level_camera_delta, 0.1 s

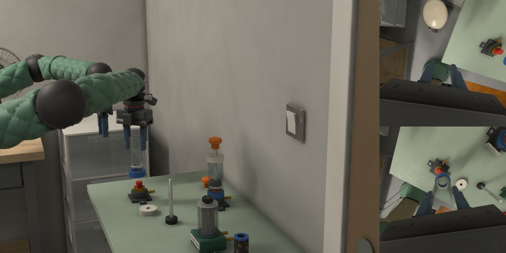R -185 531 1814, 0 100 -1, 89 0 -45, 47. L -320 542 2026, 0 100 0, 40 0 -92, 38. Camera 724, -1 25 97, 100 2 0

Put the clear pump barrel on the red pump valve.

R502512524501493500490 L500500500500500500500
